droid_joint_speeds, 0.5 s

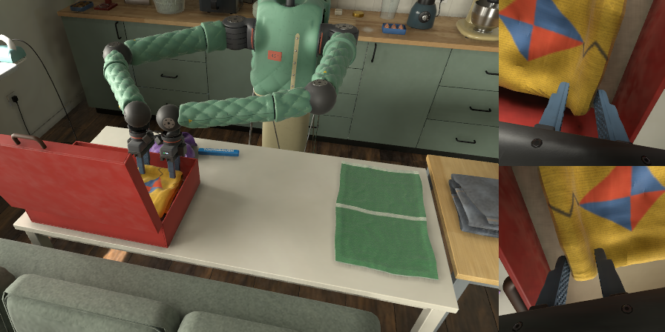R joints 85 59 -86 98 82 -83 -51, 830 -409 889, 14 0 -99, 99 0 14, 32. L joints 91 -3 -94 70 84 -84 -16, 830 -293 890, 14 0 -99, -99 0 -14, 32. Torso joints 582. Base. Camera 1752 170 1739, -76 -16 -64, -21 98 1

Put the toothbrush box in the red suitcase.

[0.05, -0.02, 0.03, -0.03, 0.12, -0.17, -0.03, 0.66, 0.01, 0.01, 0.08, -0.02, 0.12, -0.10, -0.04, 0.64, 0.001, 0.000, 0.000, 0.000]
